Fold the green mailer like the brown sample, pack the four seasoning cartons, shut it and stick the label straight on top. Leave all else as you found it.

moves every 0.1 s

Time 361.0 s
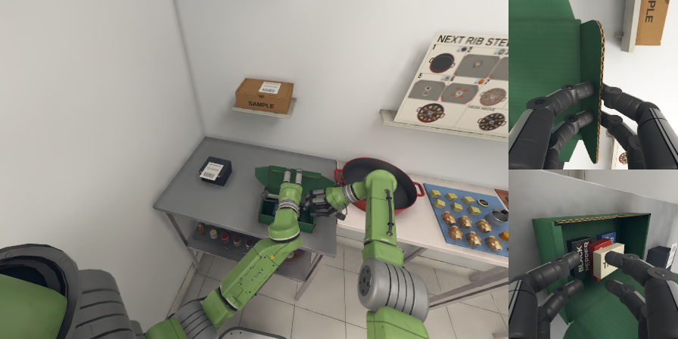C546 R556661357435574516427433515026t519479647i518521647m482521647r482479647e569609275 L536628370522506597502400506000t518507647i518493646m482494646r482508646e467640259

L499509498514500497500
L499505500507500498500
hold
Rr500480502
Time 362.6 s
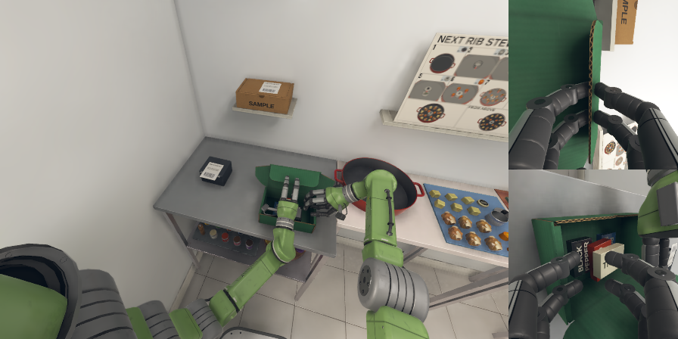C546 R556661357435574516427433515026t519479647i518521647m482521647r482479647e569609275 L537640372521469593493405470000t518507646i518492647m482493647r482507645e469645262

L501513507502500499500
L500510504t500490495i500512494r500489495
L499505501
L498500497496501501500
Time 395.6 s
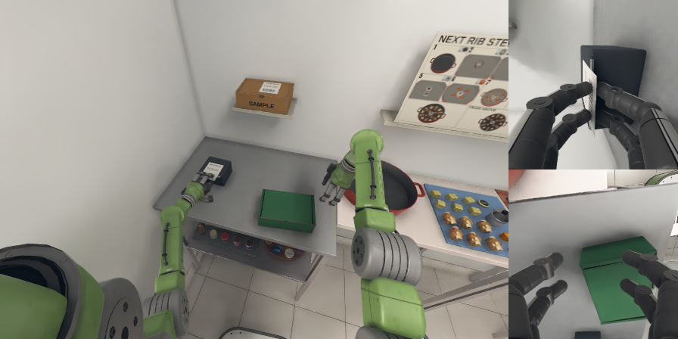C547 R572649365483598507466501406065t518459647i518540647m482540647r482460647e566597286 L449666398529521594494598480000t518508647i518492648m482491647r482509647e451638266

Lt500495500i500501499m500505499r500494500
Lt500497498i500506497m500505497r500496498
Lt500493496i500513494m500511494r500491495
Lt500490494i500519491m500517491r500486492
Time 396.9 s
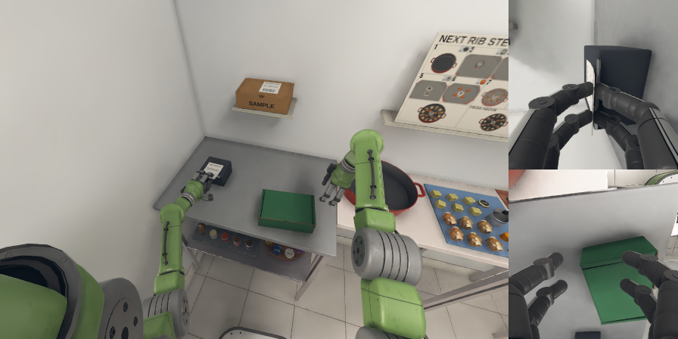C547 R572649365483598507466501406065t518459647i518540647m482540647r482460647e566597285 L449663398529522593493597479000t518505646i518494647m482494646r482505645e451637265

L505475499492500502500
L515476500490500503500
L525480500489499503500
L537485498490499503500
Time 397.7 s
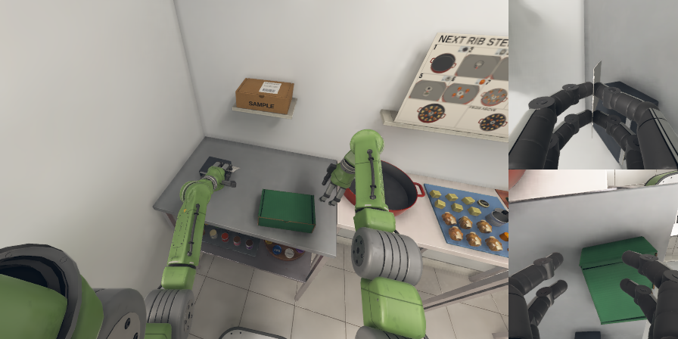C547 R572649365483598507466501406065t518459647i518540647m482540647r482460647e565597286 L473651396524546585487589456000t518505646i518494647m482494646r482505645e456627265

L548493491494499501500
L545494485497499501500
L543496478500498500500
L540499471502498499500
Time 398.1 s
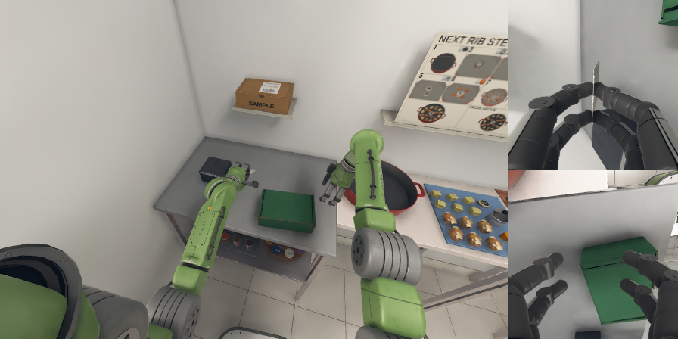C547 R572649365483598507466501406065t518459647i518540647m482540647r482460647e565597286 L492649391522550584487586451000t518505646i518494647m482494646r482505645e460625263

R500499498 L538500467504498499500
L537500466506497499500
L538500466506497498500
L537501466506497498500
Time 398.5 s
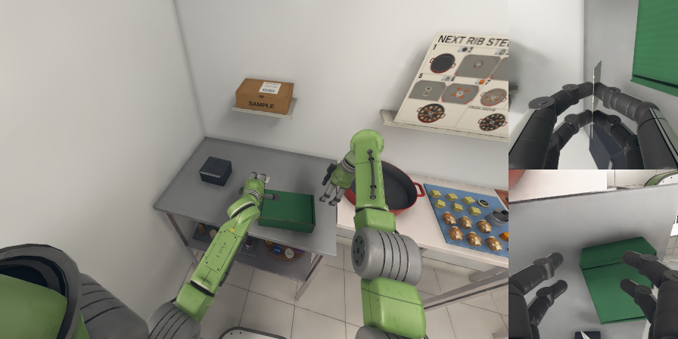C547 R572649366483598507466501406065t518459647i518540647m482540647r482460647e566597286 L508649378519544588490590457000t518505646i518494647m482494646r482505645e459627255

L537501466506497498500
L537502465506497499500
L536501466506498499500
L534500468506498498500
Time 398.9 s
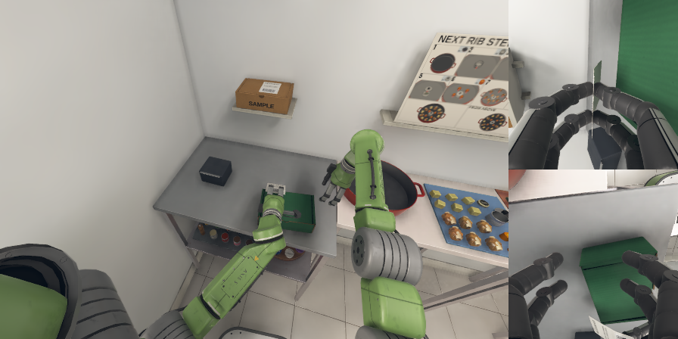C547 R572649366483598507466501406065t518459647i518540647m482540647r482460647e565597286 L524650364516537592493593464000t518505646i518494647m482494646r482505645e459631252

L531500472505498498500
L522500479503498499500
L514500486502499499500
L506500493
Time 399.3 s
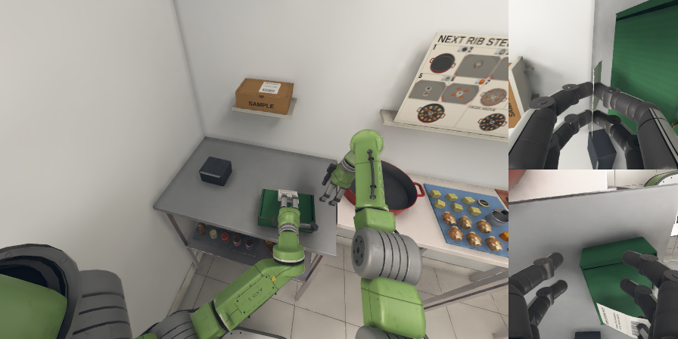C547 R572649366483598507466501406065t518459647i518540647m482540647r482460647e565597286 L533650355514531594495595469000t518505646i518494647m482494646r482505645e461632253

Li500517491
L499499499500500500500
hold
hold
hold
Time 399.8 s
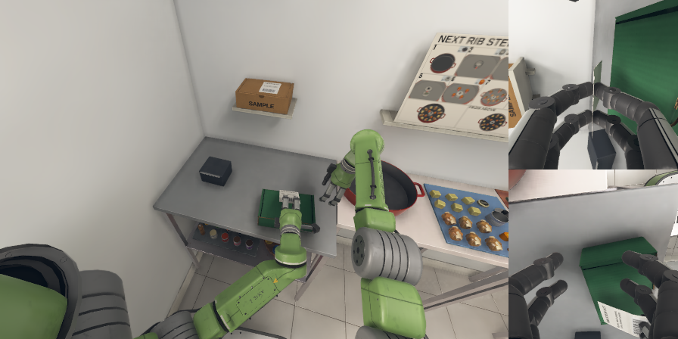C547 R572649366483598507466501406065t518459647i518540647m482540647r482460647e565597286 L534650355514531594495595469000t518505646i518494647m482494646r482505645e461632253

hold
L499500500
hold
L498500499
hold
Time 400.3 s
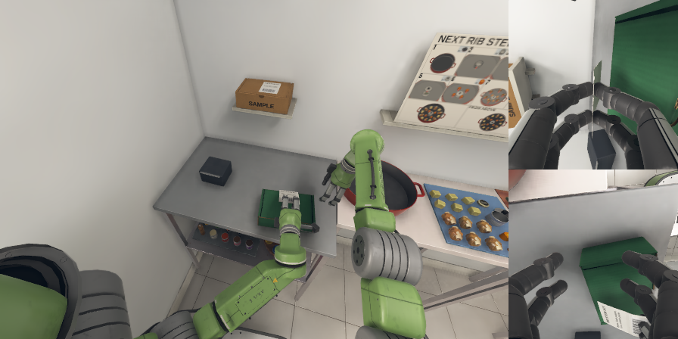C547 R572649366483598507466501406065t518459647i518540647m482540647r482460647e565597286 L534650355514531594495595469000t518505646i518494647m482494646r482505645e461632253

hold
hold
L500502499
L500506499
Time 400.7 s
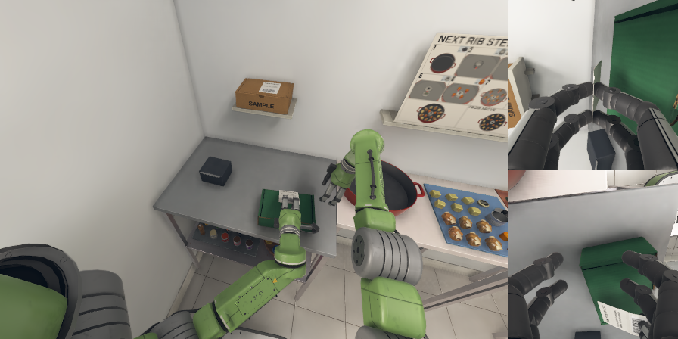C547 R572649366483598507466501406065t518459647i518540647m482540647r482460647e565597286 L534651355514531594495595469000t518505646i518494647m482494646r482505645e461632253

R496500501 L499510498
R492501503500500499500 L499511498499500500500
R480503509500499498500 L499510498497500501500
R469505515499498497500 L499508498494500501500
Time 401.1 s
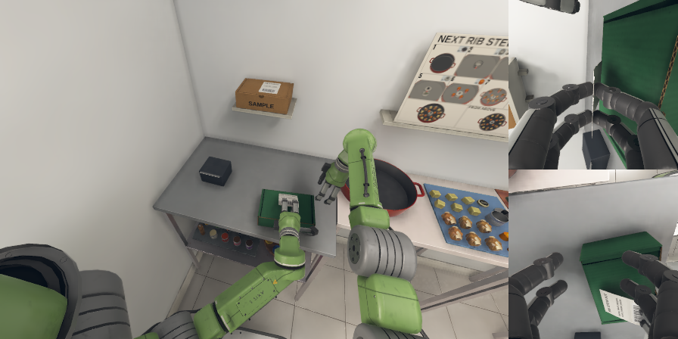C547 R567650368485599507466501406065t518459647i518540647m482540647r482460647e564597288 L534655355513534593495594467000t518505646i518494647m482494646r482505645e461633253

R462506519499497497500 L499506497491500501500
R460507520500497497500 L499505497489500501500
R460507520500498497500 L498504498488500502500
R462507519500498497500 L499503498488500502500
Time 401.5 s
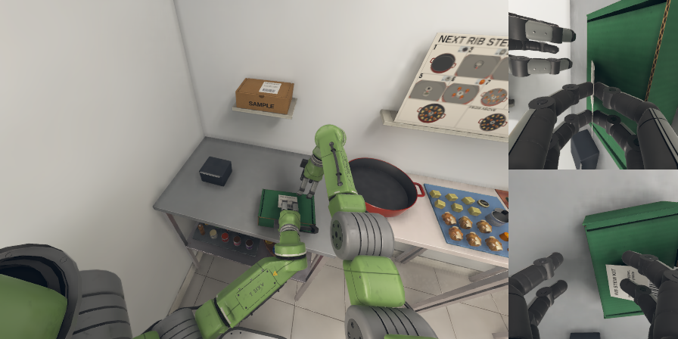C547 R551654377489599504470501405065t518459647i518540647m482540647r482460647e556595295 L534658354513548587493588453000t518505646i518494647m482494646r482505645e463631254

R469509514501498497500 L500502497489500502500
R477513508 L500502497489500502500
R485516501 L499502498490500501500
R490516498500500500500 L500501498493500501500
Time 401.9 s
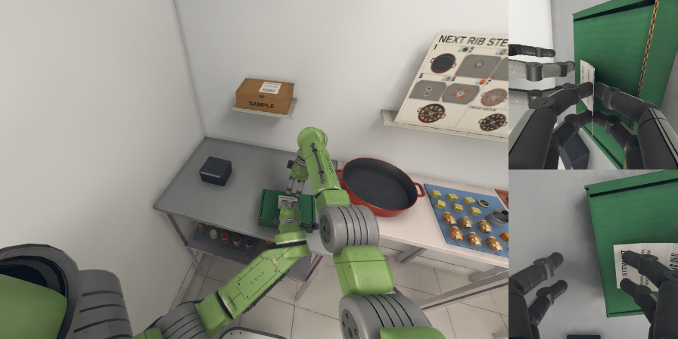C547 R542660380491600505472502404065t518459647i518540647m482540647r482460647e551595299 L534659353512560579491580441000t518505646i518494647m482494646r482505645e465629256

R495515497
R498512499
R500510499
R500510498
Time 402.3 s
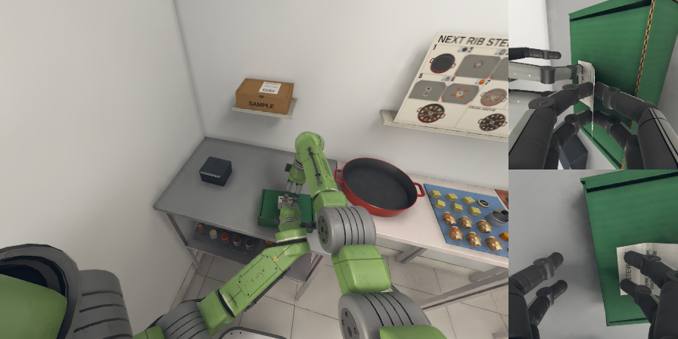C547 R542663380491600504472501404068t518459647i518542646m482540647r482460647e550597300 L534660353511561578491579439000t518505646i518494647m482494646r482505646e466628257

R500513498
R500514498
R500514497i500497503
hold
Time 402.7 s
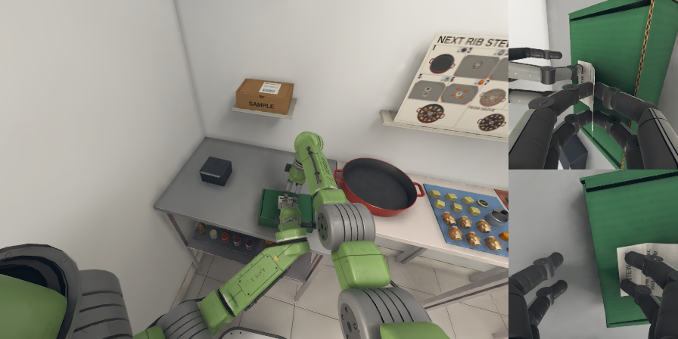C546 R542664381492600503472500404068t518459647i518543644m482540647r482460647e550596302 L534660353511561578491579439000t518505646i518494647m482494646r482505646e466628257

Ri500496504
hold
Ri500496504 Lt500493497i500514493m500511495r500490495
Lt500498499i500505498m500504499r500497499
Ri500496504 Lt500501500i500499500m500499500r500501500
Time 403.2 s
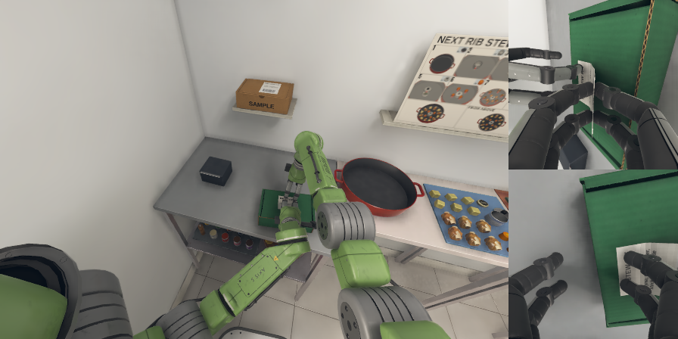C546 R542664381492600502472500404067t518459647i518542646m482540647r482460647e550595303 L534660354511561578491579439000t518506646i518494647m482494646r482506646e466628258

Lt500501500m500499500r500501500
R500515498i500496504 Lt500502500i500498500m500498500r500502500
Ri500496503 Lt500502500i500497500m500497500r500502500
Lt500506500i500493500m500494500r500506500
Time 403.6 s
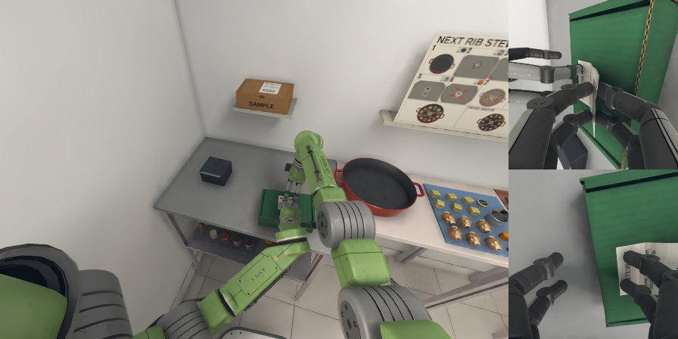C546 R542663381492600502472500404067t518459647i518542647m482540647r482460647e550595303 L534660354511561578491579439001t518509647i518492647m482492647r482508646e466628258

Lt500513500i500488500m500489500r500513500
Ri500495503 Lt500513499m500490500r500515500
L500499500t500511499r500513499
L500499499499500500500r500509499
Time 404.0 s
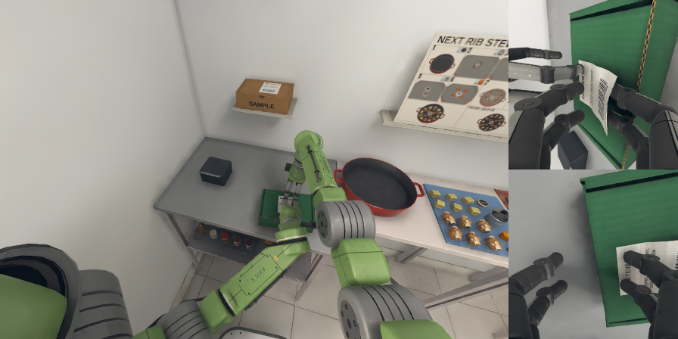C546 R542663381492600502472499404067t518459647i518542647m482540647r482460647e550595303 L534660354511561578491579440026t518523647i518481647m482481646r482521646e466628258

Lt500503499
Lt500498499i500506498m500505498r500498499
Ri500494502 Lt500490498i500514495m500514496r500487497
Lt500483495i500523490m500522491r500477492
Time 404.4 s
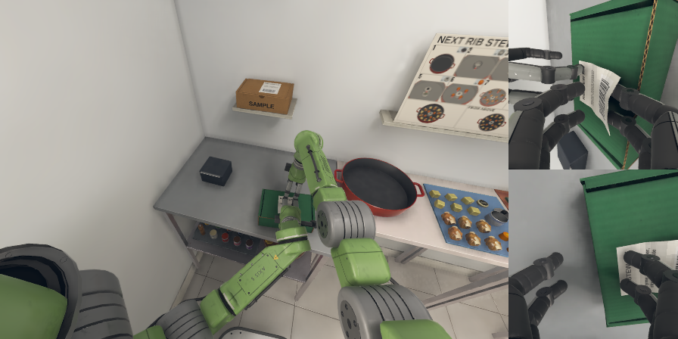C546 R542663381492600502472499404067t518459647i518542647m482540647r482460647e550595303 L534660354511562578491579439021t518522646i518485645m482485645r482520645e467628258

Ri500493502 Lt500482494i500524489m500523489r500474490
Lt500492497i500510496m500510495r500488495
Lt500496500i500502501m500504500r500495499
Lt500500501i500498503m500500502r500499501
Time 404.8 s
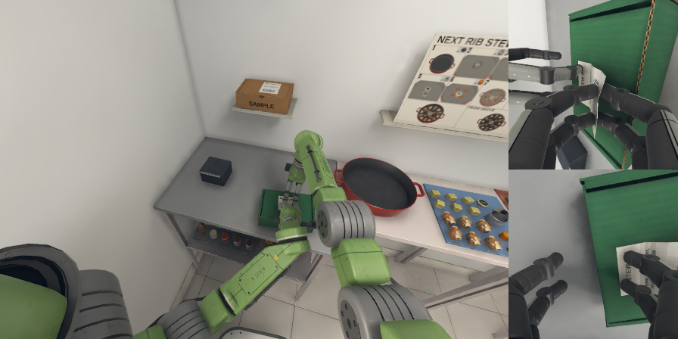C546 R542663381492600502472499404067t518459647i518542647m482540647r482460647e550595303 L534660354511562578491579439000t518512643i518498641m482496641r482509643e467628258

Ri500493502 L499499499t500502502i500496503m500498503r500502502
Ri500493502 L499500499t500504501i500495502m500496502r500504502
L499500497t500501501i500497502m500497502r500501501
L498500495i500497502m500497502r500502501
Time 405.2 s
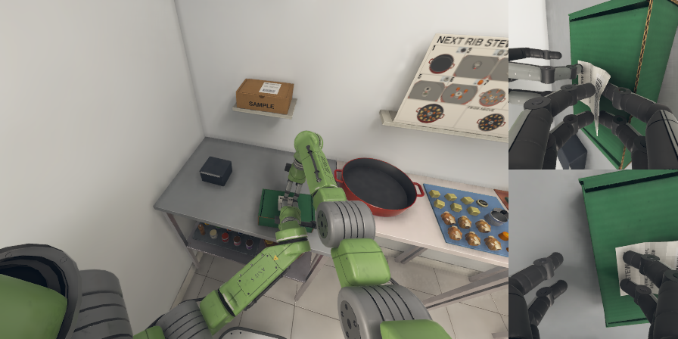C546 R542664381492600502472499404067t518459647i518541646m482540647r482460647e550595304 L534660353511562578491579439006t518516646i518494644m482493644r482512646e466628258

L498499494t500499500i500498502
L498498492i500498501m500498501r500501500
L498498488i500499501
Ri500490503 L497498485i500499501
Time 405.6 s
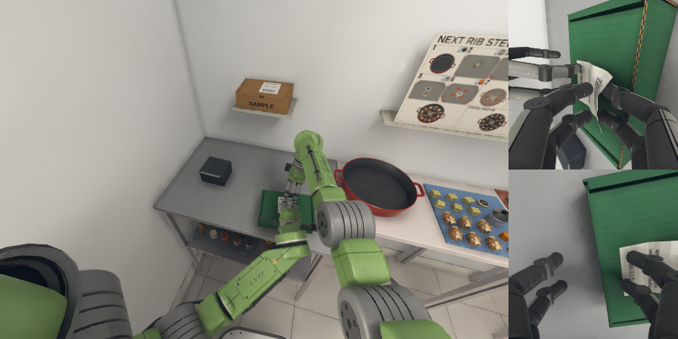C547 R542664380492600501471499404072t518459647i518547646m482540647r482460647e550595303 L533659350511562578491579439008t518516647i518492645m482491646r482513647e465628256

Ri500486502 L497497484
Ri500482502 L497497483m500499501
Ri500476501 L498497485i500499500
Ri500473501 L499498489t500501500i500493500m500493501r500502500
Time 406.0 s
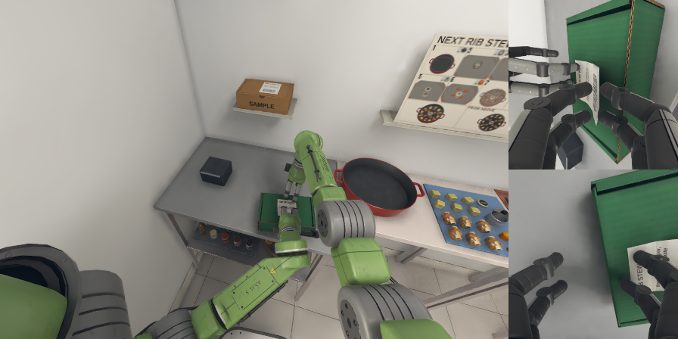C546 R542664381492600501471498404077t518459647i518552647m482540647r482460647e551595304 L532658345511562578491579439008t518515646i518491646m482490646r482514646e462628254

Ri500472500 Lt500505500i500489500m500490500r500506500
Ri500471500 L501501500m500491500
Ri500470499
Ri500468498
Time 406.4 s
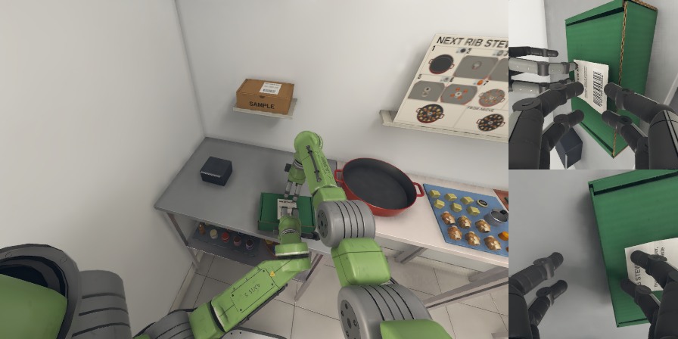C546 R542664381492600501471499404072t518459647i518547647m482540647r482460647e551595304 L533658344511562578491579439023t518519646i518481646m482481646r482519646e462628254

Ri500470498
hold
Ri500488501 L501501502
Ri500497502 L501502503
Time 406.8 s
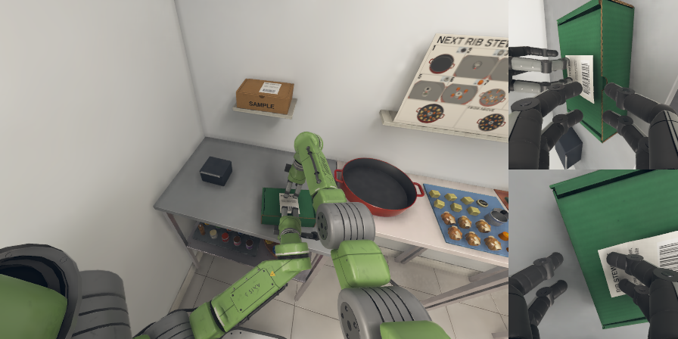C546 R542664381492600503471500404046t518459647i518521643m482538646r482460647e550596303 L533658344511562578491579439024t518520646i518480646m482480647r482519646e462628253

Ri500503504m500504501 L501502503
Ri500507504
Ri500511505m500505501
Ri500515505
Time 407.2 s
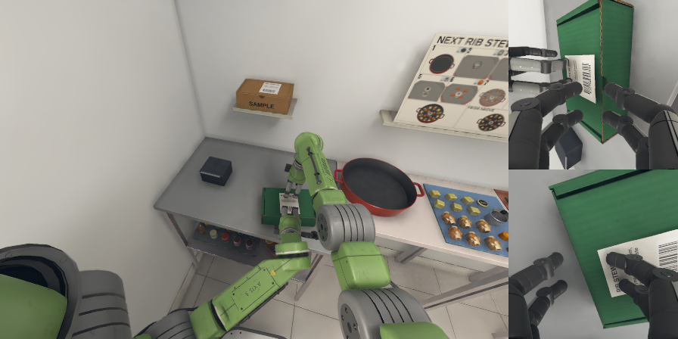C546 R542664381492600504471501404047t518459647i518522644m482539646r482460647e550596303 L533658344511562578491579439024t518520646i518480646m482480647r482519646e462628254

Ri500518505m500505501 L500500500
R500510497i500521505 L496499499500499500500
R500506496i500524505 L490497498500497500500
R500501496i500527504 L483495496499495500500
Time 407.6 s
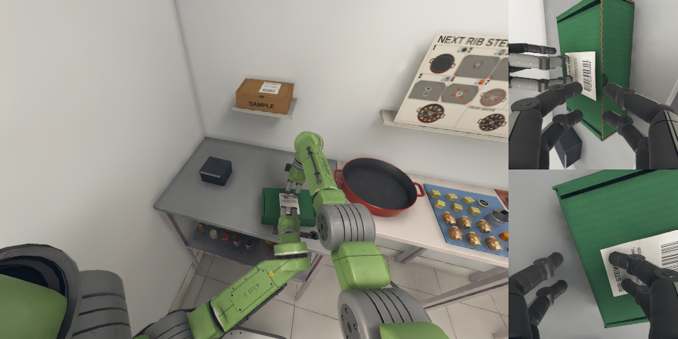C547 R542664381492600504472501404051t518459647i518526645m482543647r482460647e550596302 L531658343510562578492579439024t518520646i518480646m482480647r482519646e460628252

R499496496i500529503m500499500 L477493494498494500500
R498495496501499500500i500524500m500498499 L474491493497495500500
R498493495501498499500 L473491495497495501500
R498493494501497498500i500494499 L471490501495496501500
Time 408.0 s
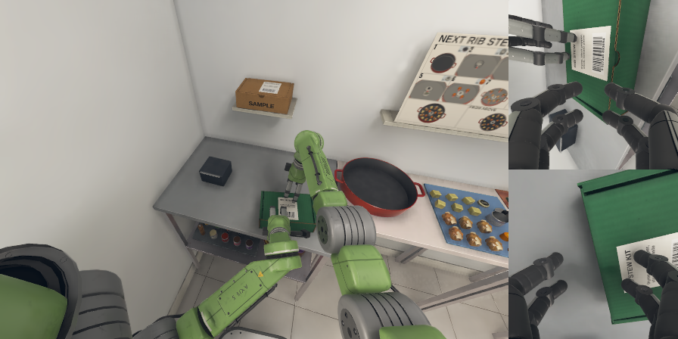C547 R541661379492600504473502404081t518459647i518555648m482542647r482460647e550596299 L520655341504565576496576435024t518520646i518480646m482480647r482519646e456626248

R497496492500497497500i500487499m500499500 L468489508492497501500
R497498492500497497500i500486499 L466488512490499501500
R498498492500497497500 L466488514490500501500
R498499492500496497500 L465488514489500501500
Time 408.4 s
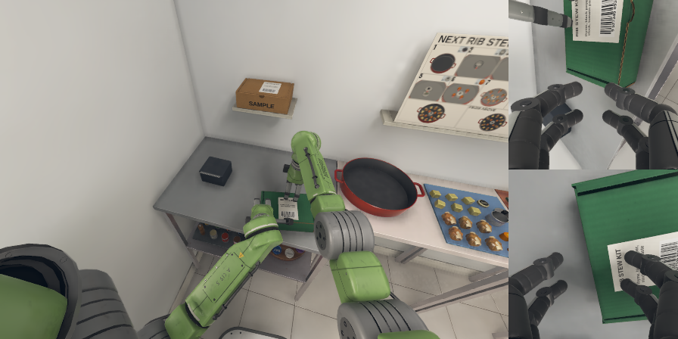C547 R540660377496600504477503403067t518459647i518542646m482541647r482460647e549597297 L507651345503574567497567426024t518520646i518480646m482480647r482519646e455623248

R497499492500496497500 L465488514489500501500
R497498493500497498500 L466488514489499501500
R498499494499498498500 L467488514490499501500e509495518
L473490511492500501500
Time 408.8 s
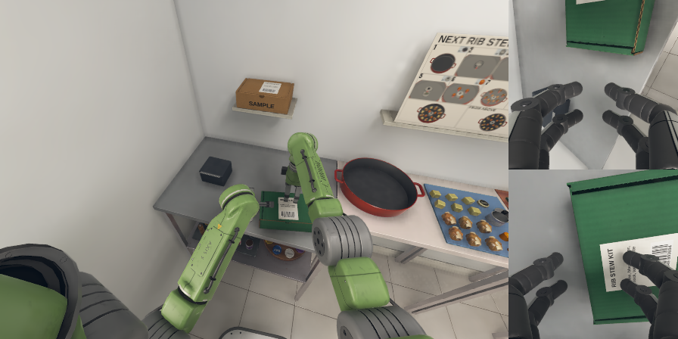C547 R539660375499600504482504402066t518459647i518541646m482541647r482460647e547598295 L493646351502584555497555417024t518520646i518480646m482480647r482519646e458620252

R500500498 L480494508494500500500
L490496504
hold
L500499498500500501500
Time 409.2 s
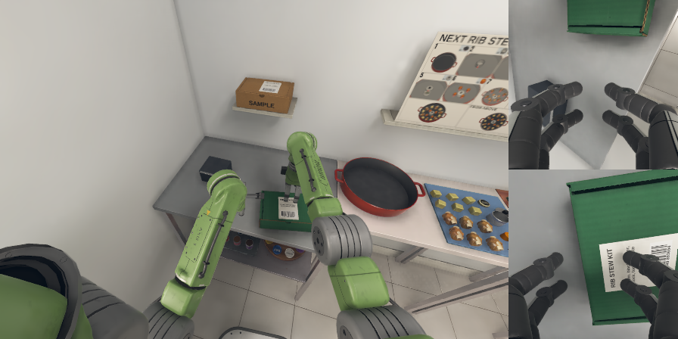C547 R539659374500600503482503402066t518459647i518541646m482541647r482460647e547598295 L487644353502586550497550414024t518520646i518480646m482480647r482519646e459618255

hold
hold
hold
hold
L500499498
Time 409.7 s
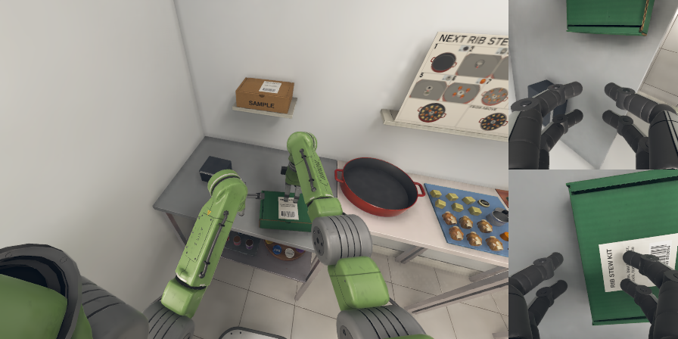C547 R539659374500600503482503402066t518459647i518541646m482541647r482460647e547598295 L487644353501587550496550414024t518520646i518480646m482480647r482519646e459618255

L500498497
hold
hold
L500500498
hold
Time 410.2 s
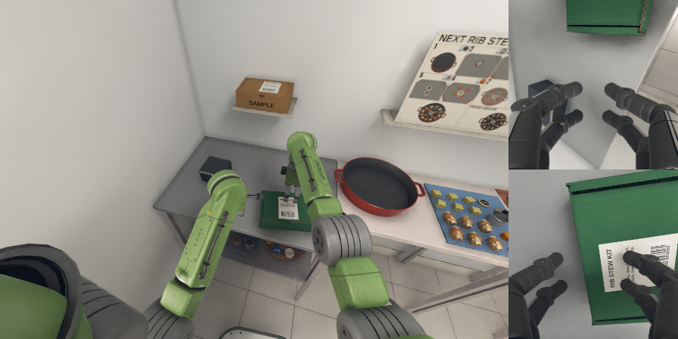C547 R539659374500600503482503402066t518459647i518541646m482541647r482460647e547598295 L487644352501587550496550414024t518520646i518480646m482480647r482519646e459618255

R500499498501501500500
R500500495502506500500
R499502492503510500500
R499503492504511501500
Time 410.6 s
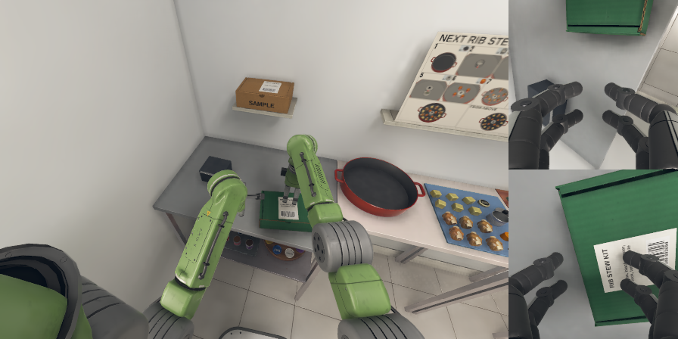C547 R539660372500600506473506404066t518459647i518541646m482541647r482460647e547600292 L487644352501587550496550414024t518520646i518480646m482480647r482519646e459618254

R500504493504509501500
R500507496502505500500
R500509498500502500500
R500509499
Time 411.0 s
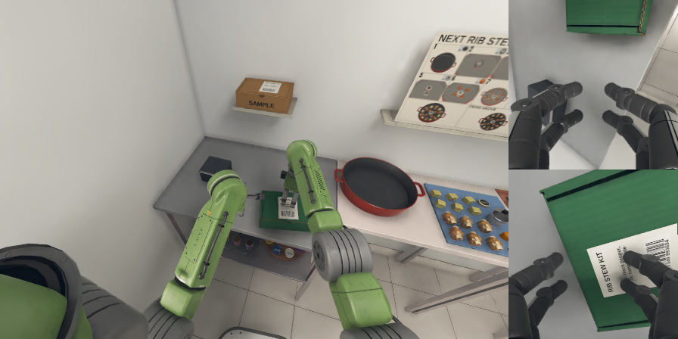C547 R539663372500600508467508406067t518459647i518542646m482541647r482460647e547603290 L487644352501587550496550414024t518520646i518480646m482480647r482519646e459618255

R500506500
R500504499i500499501
R500500499
R500496497
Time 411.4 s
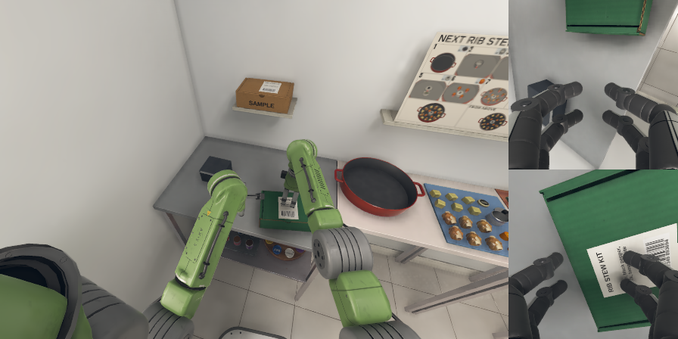C547 R539662372500600508467507406066t518459647i518541646m482541647r482460647e547602290 L487644353501587550496550414024t518520646i518480646m482480647r482519646e459618255

R500493494i500499501
R499492487
R499495482
R499501485
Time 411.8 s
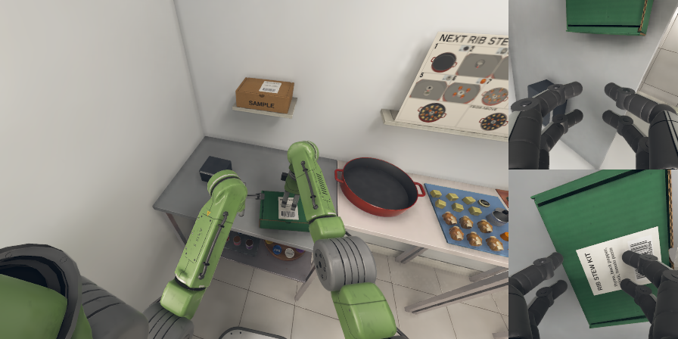C547 R539660367500600509467508406066t518459647i518540647m482541647r482460647e547604285 L487644352501587550496550414024t518520646i518480646m482480647r482519646e459618255

R500506492
R500509498
R500510500
R500507500
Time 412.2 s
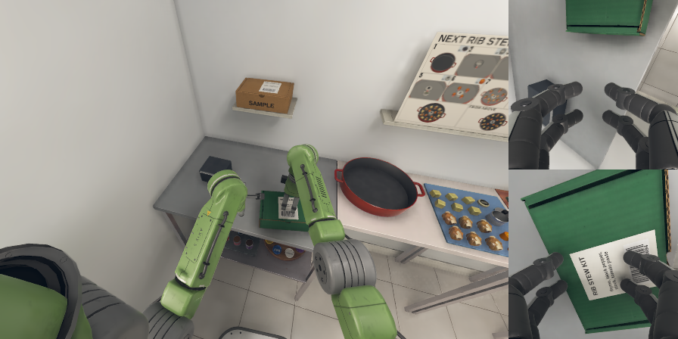C547 R539663366500600508467508406067t518459647i518542646m482541647r482460647e547605285 L487644353501587550496550414024t518520646i518480646m482480647r482519646e459618255

R500506499i500499500
R500501499
R500496498501499500500
R499493493501496500500
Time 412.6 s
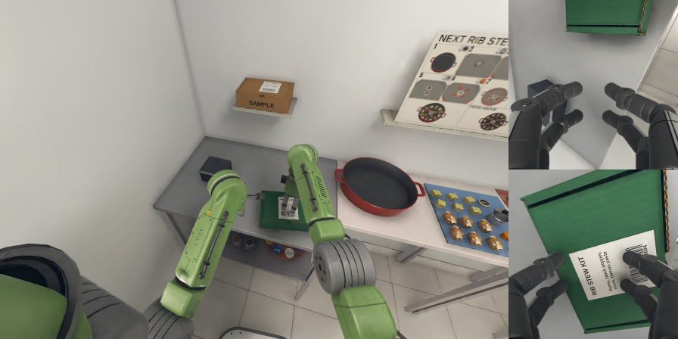C547 R539662366500600508468508406066t518459647i518541646m482540647r482460647e547605284 L487644352501587550496550413024t518520646i518480646m482480647r482519646e459618255

R497492488501493499500
R495495484501491499500
R496499485500491499500
R498505490500494500500
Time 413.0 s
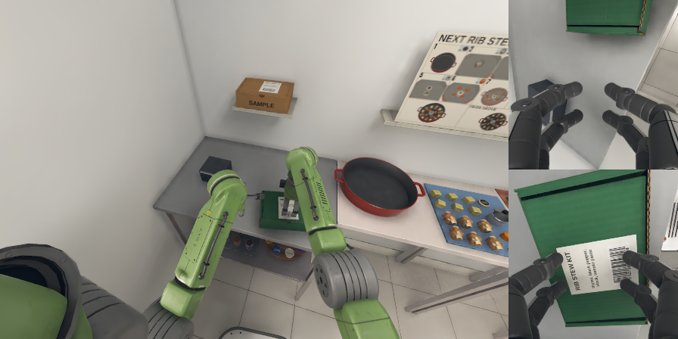C547 R537661361500600509479509403066t518459647i518541646m482540647r482460647e547607279 L487643352501586550496550414024t518520646i518480646m482480647r482519646e459618255

R499509496
R500510500
R500508500
R500505499
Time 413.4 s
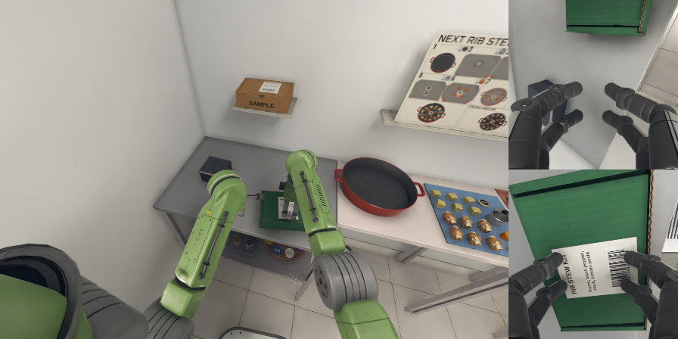C547 R537663361500600508480508402067t518459647i518542646m482540646r482460647e547608279 L487644353501586550496550414024t518520646i518480646m482480647r482519646e459618255

R500501499i500498501
R500495499
R501488500
R502480499
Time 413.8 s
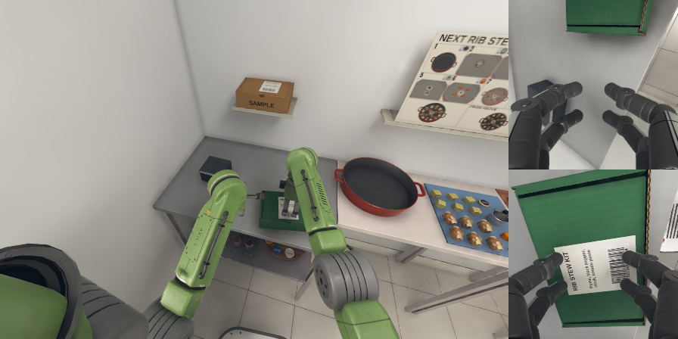C547 R537660360500600508480508402066t518459647i518541647m482541647r482460647e547607278 L487644352501587550496550413024t518520646i518480646m482480647r482519646e459618255

R507476498500500501500
R521477497500500504500
R536481497499500507500
R545484497499500509500
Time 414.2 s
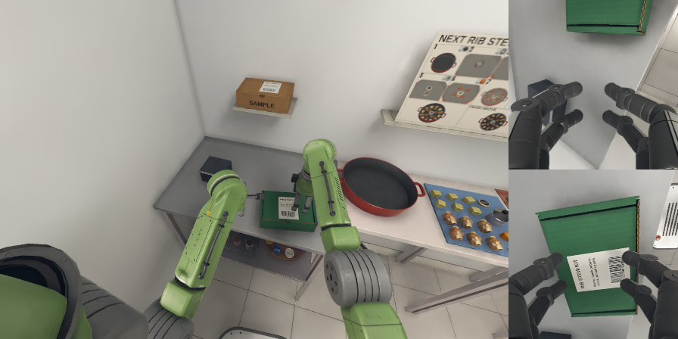C547 R547652360493599508480506402066t518459647i518540647m482541647r482460647e552603279 L487644352502586550496550414024t518520646i518480646m482480647r482519646e459618255

R548483498498500509500
R548483497498500509500
R546483497499499509500
R541485497499499508500
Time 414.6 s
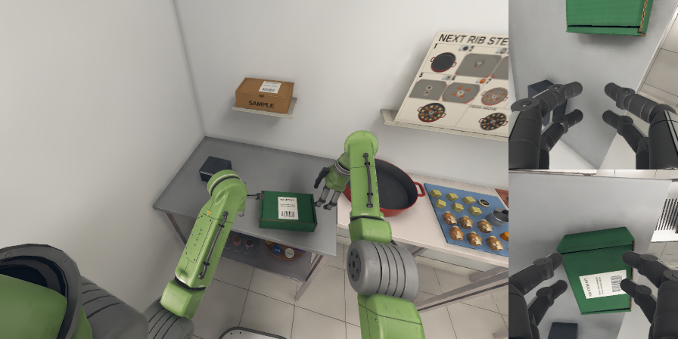C547 R566645359480598506480502402066t518459647i518540647m482541647r482460647e562598280 L487644352501587550496550414024t518520646i518480646m482480647r482519646e458618255

R534487497499500506500
R519492498
R507497498500500501500
R499499499
